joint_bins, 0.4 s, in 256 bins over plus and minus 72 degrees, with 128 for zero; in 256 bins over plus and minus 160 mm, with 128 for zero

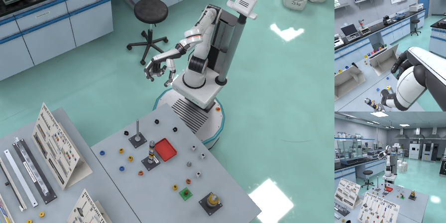R joints -15 -22 97 -52 71 82, 573 43 518, 64 33 -69, 41 -91 -5, 34, tips 22 25 170, 24 100 157, 8 61 106, -14 57 94, -31 56 85. Torso joints 374. Base. Camera 1403 615 1805, -47 -28 -84, -61 79 8

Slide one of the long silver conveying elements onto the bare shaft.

115 130 141 125 122 134 48 128 132 124 128 127 128 128 128 128 128 128 128 128 128 128 128 128 128 128
